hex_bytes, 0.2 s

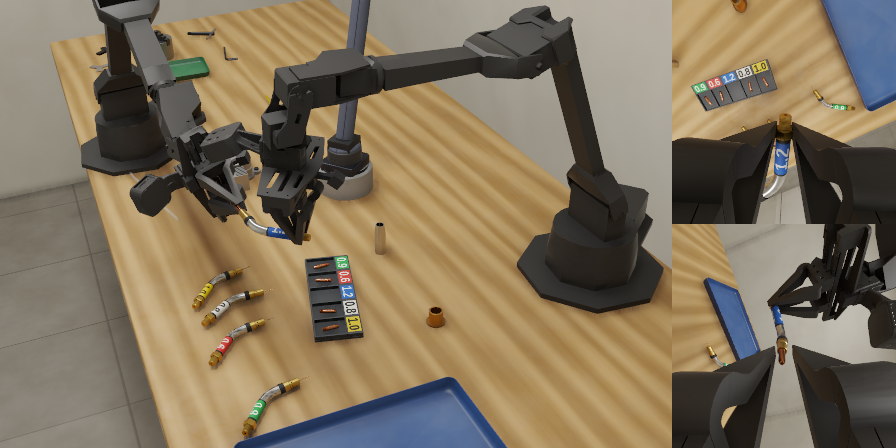R -162 587 988, 47 3 -88, -21 -97 -15, 15. L -77 590 914, -5 100 4, -26 3 -97, 13. Camera 789, -3 53 84, 100 5 0

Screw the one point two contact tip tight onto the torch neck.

8008008008047FF2CCC4C800800800800800800F42
